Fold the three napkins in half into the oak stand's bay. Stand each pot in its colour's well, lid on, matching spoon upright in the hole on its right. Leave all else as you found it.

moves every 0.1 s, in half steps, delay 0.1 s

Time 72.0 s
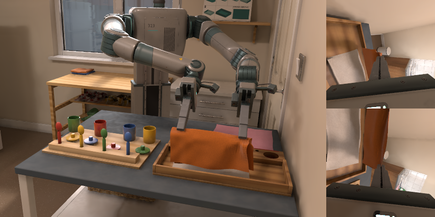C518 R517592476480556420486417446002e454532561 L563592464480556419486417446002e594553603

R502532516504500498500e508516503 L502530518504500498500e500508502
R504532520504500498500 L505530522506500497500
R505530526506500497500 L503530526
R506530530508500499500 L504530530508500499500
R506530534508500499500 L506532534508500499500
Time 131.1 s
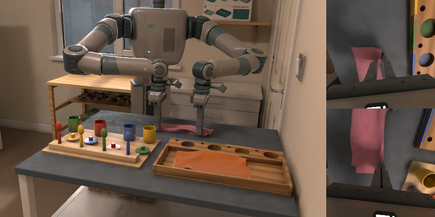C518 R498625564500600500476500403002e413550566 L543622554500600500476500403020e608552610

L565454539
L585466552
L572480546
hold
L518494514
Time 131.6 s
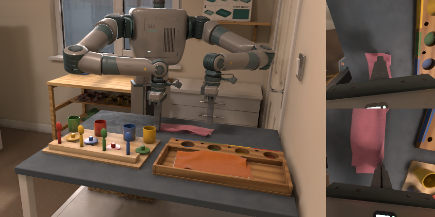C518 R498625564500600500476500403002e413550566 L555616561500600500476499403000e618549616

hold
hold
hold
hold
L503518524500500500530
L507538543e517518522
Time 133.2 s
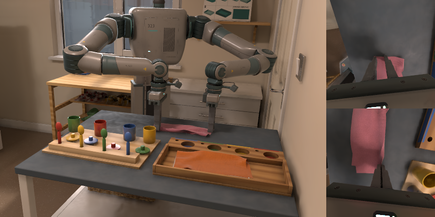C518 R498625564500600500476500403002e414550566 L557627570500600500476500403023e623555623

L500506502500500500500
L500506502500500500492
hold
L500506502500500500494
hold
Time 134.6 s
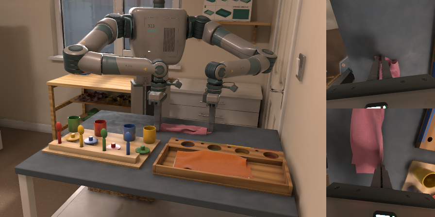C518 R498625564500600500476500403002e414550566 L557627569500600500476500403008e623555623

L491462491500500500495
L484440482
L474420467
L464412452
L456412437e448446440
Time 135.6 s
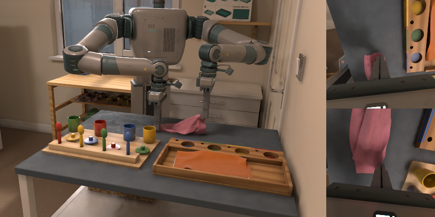C518 R498625564500600500476500403002e414550565 L546605552500600500476500403001e609542608

hold
hold
hold
hold
hold
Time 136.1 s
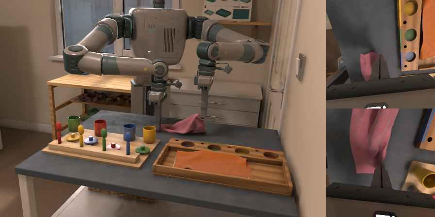C518 R498625564500600500476500403002e414550565 L545604549500600500476500403001e608541607

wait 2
R501486508 L503484512
R504472514 L506470519
R504458520 L510454529
R507452525 L510444535
R508446529 L513438539
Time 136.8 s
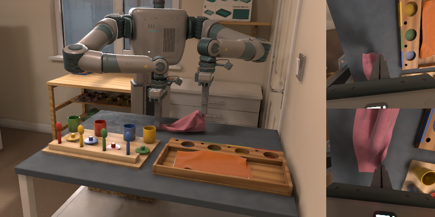C518 R499620566500600500476500403002e414548565 L546598553500600500476500403001e611539608

R508444531e509470491 L513434543
R506442534 L513432545
R508440535 L511430545
R509440539 L510428547e528440513
R509440539 L512430549e526432513
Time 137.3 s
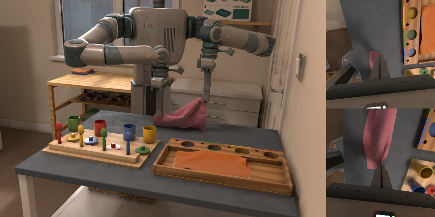C518 R500609572500600499476500403002e416542563 L548586561500600499476499403001e616532611

R509442539 L512428549e528434515
R509444539 L512430547e526446517
R506448537e515486492 L509434545e522446516
R508448535e517470492 L509436541e518436516
R506454534 L506442537e516438516
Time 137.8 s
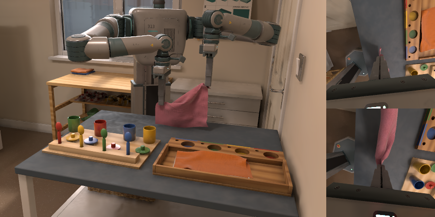C518 R502599579500600499476500403002e419537562 L551573569500600499476499403001e621520614

R506458530 L506448534e512454513
R505470522 L503462524
hold
hold
hold
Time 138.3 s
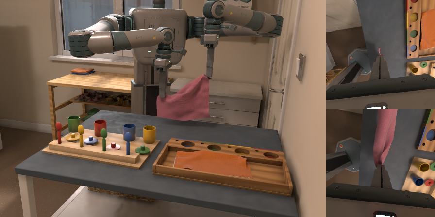C518 R503593583500600500476500403002e422533561 L551566573500600500476500403001e623513616

hold
hold
hold
hold
hold
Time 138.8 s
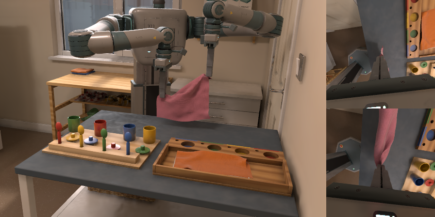C518 R503593583500600500476500403002e422533561 L551566573500600500476500403001e623513616

hold
hold
hold
hold
hold
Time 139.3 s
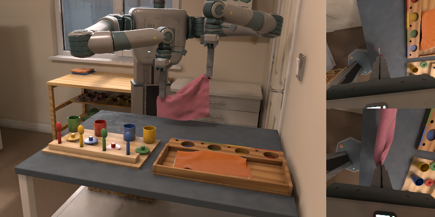C518 R503593583500600500476500403002e422533561 L551566573500600500476500403001e623513616

hold
hold
hold
hold
hold
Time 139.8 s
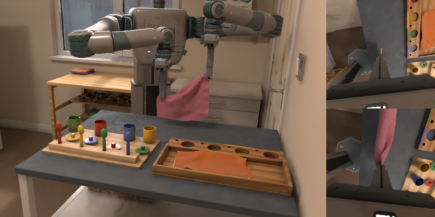C518 R503593583500600500476500403002e422533561 L551566573500600500476500403001e623513616

hold
hold
hold
hold
hold
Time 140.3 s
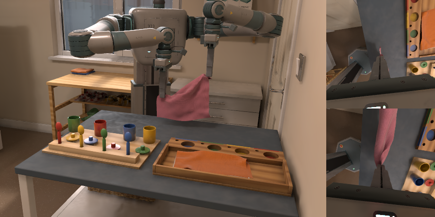C518 R503593583500600500476500403002e422533561 L551566573500600500476500403001e623513616

hold
hold
hold
hold
hold
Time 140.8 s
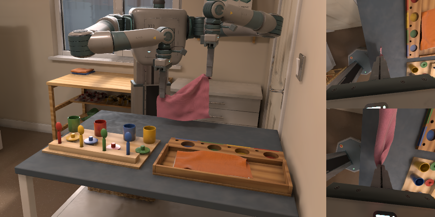C518 R503593583500600500476500403002e422533561 L551566573500600500476500403001e623513616

hold
hold
R501500512 L501506508
R505504524 L504516514
R506510532 L508526519
R508514533 L509532521
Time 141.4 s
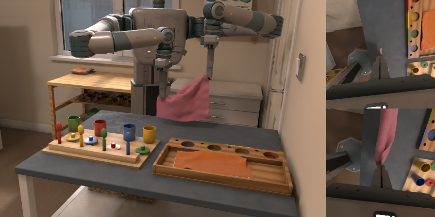C518 R503594585500600500476500403002e423534561 L552568575500600500476500403001e624515617

R508520529 L510534519
R505524522 L508538515
R502532516 L507542511
R501538510 L505546507
R498542504 L503548506
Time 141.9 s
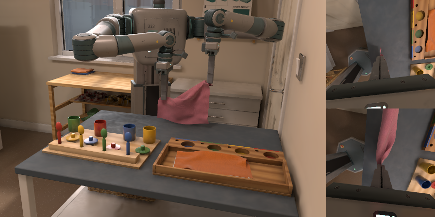C518 R504598589500600500476500403002e425537561 L554575577500600500476500403001e626518619

R498542496 L502548504
R494540487 L499548494
R493540479 L496546484
R491538473 L493544475
R490536469 L490542469
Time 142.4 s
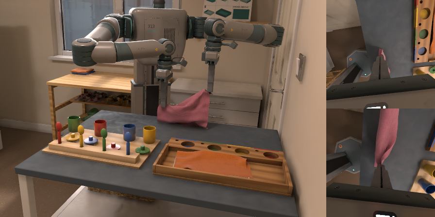C518 R504607586500600500476500403002e423543562 L554585575500600500476500403001e626525619

R490534467 L488538465
R490532467 L488538463
R490530465 L490536463
R490530465 L489534461
R490530465 L489534461
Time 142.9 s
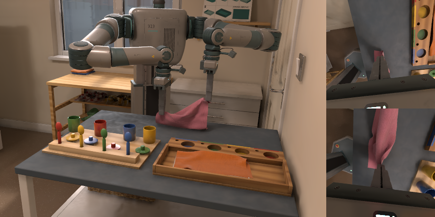C518 R502614579500600500476500403002e419546563 L552593568500600500476500403001e622530615

R490530467 L489532461
R490528467 L490532463
R492526467 L490530465
R492524467 L490530467
R492522469 L490528467
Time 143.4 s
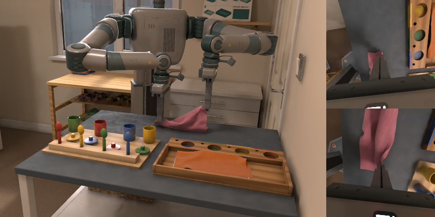C518 R500620572500600500476500403002e416548564 L550600560500600500476500403001e617533612

R490522471 L492526467e476512485
R491520473 L492524469e476510485
R493518475 L493522473e476508485
R493516477 L493524473
R496510482 L490528469
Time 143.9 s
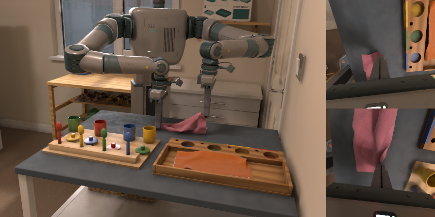C518 R499624567500600500476500403002e414549565 L548605554500600500476500403001e613535609

L488534463
L485536461
L488532463
L489522475
L494510487
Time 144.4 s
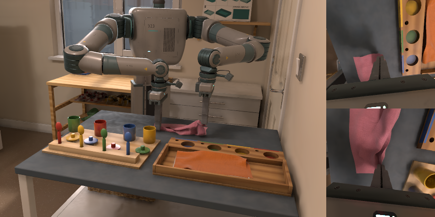C518 R499625565500600500476500403003e414550565 L546611547500600500476500403001e608538607

hold
hold
hold
L506500513
L509500523
L512502535
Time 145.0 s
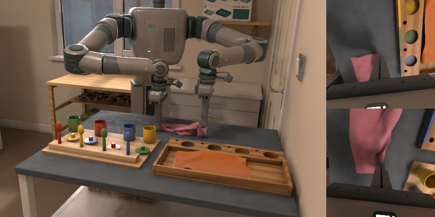C518 R499625565500600500476500403003e414550565 L546612547500600500476500403001e608539606

L513506543
L514510547
L514516549
L514520547
L516526546e527512521
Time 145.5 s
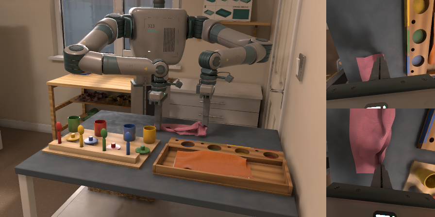C518 R499625565500600500476500403002e414550565 L548613553500600500476500403001e612541610

L513528543
L513530539
L508528533
L508526529
L507518521
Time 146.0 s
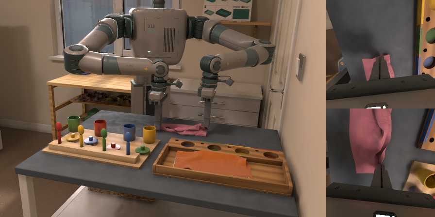C518 R499625565500600500476500403002e414550565 L551620562500600500476500403001e618544615

hold
L501502506
hold
hold
L500498504500500500525
L501498506
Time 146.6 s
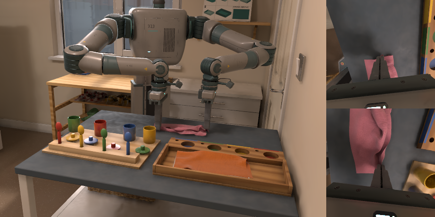C518 R499625565500600500476500403002e414550565 L552622564500600500476500403001e619545615

hold
hold
L500490504
L498478502
L495460493
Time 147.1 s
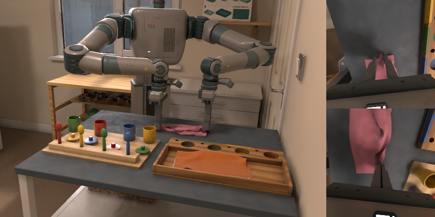C518 R499625565500600500476500403002e414550565 L552621564500600500476500403026e619544616

L490450481
L478454464
L466470452
L464492452
L471510461
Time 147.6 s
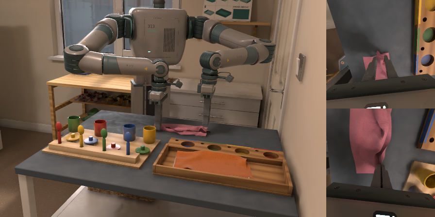C518 R499625565500600500476500403002e414550565 L548614558500600500476500403026e614541611

L481514478
hold
L498502498
hold
hold
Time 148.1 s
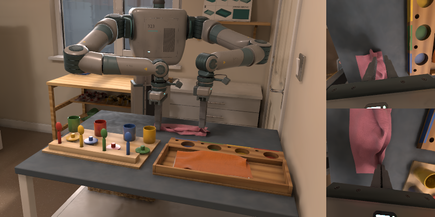C518 R499625565500600500476500403002e414550565 L545616554500600500476500403026e611542609

L500518498500500500497
L500538496e490516497
L500552498
L500552500
L500542502
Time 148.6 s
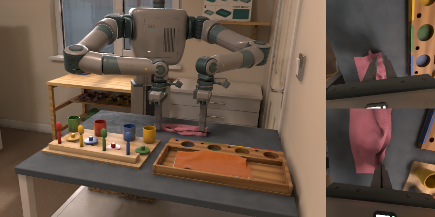C518 R499625565500600500476500403002e414550565 L545620554500600500476500403023e610544609

L500528502
L500516502
L500510502498500500495
L500504504
L501502508498500500490
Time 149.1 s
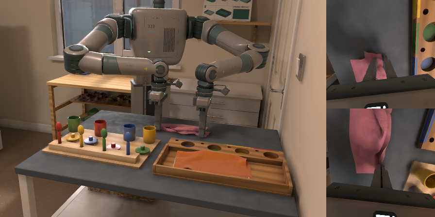C518 R499625565500600500476500403002e414550565 L545626554500600500476500403018e609547609

L501502510
L503502512500500500488
L504502516
L504502516
hold
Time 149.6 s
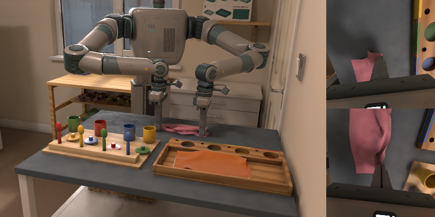C518 R499625565500600500476500403002e414550565 L546626555500600499476499403000e610547610

hold
hold
hold
R500496504 L501498506
R501494506 L501492506
R501488510 L501484506
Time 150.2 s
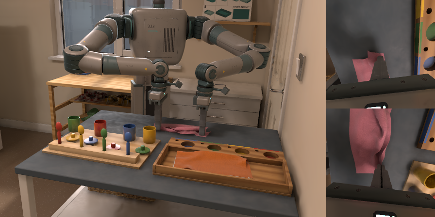C518 R499625565500600500476500403002e414550565 L546626556500600499476499403000e611548610

R502482514 L502474504
R504470518 L503462508
R505460522 L504452516
R505448528 L505444524
R508438531 L508436529
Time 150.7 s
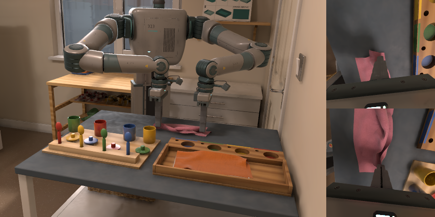C518 R499620568500600500476500403002e415547564 L546621557500600500476500403000e613544611

R508430533 L506428534e521460506
R508424531 L508424533e521456506
R506422532 L508422529
R505422526 L505422526
R502426518e509456491 L504426518
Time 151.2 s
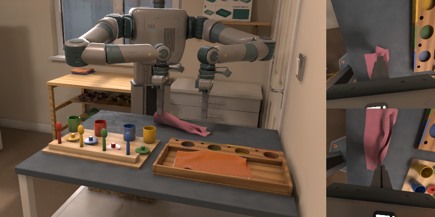C518 R501607574500600499476499403002e417540563 L548607563500600499476499403000e618536613

R501430510e505454491 L501430510
R498436502 L498436502
R498442496 L498442496
R497450492 L495450493
R497458490 L497458490
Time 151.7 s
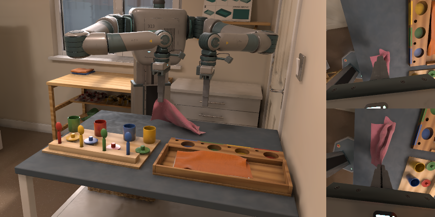C518 R501594575500600500476500403002e417532561 L548594564500600500476500403000e618530612

R497472492 L497472494
hold
hold
hold
hold
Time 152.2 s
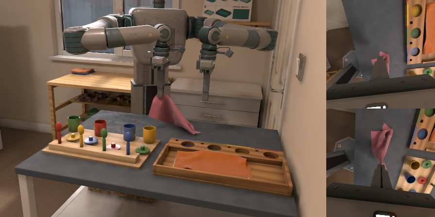C518 R500590573500600500476500403002e417530561 L548590563500600500476500403000e617528611

hold
hold
hold
hold
hold
